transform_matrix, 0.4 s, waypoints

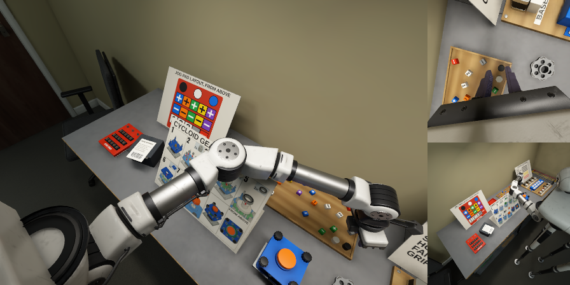R 776 -470 106, 16 -30 -94, -87 -49 1, 28. Base. Camera 341 -230 727, 53 42 -74, 64 -77 2
matrix: 0.467 -0.870 0.159 0.776 -0.816 -0.494 -0.301 -0.470 0.340 0.010 -0.940 0.106; gripper: 0.028
base: 0.000 0.000 0.000

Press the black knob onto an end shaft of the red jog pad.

matrix: 0.475 -0.863 0.170 0.777 -0.810 -0.504 -0.300 -0.471 0.345 0.005 -0.939 0.084
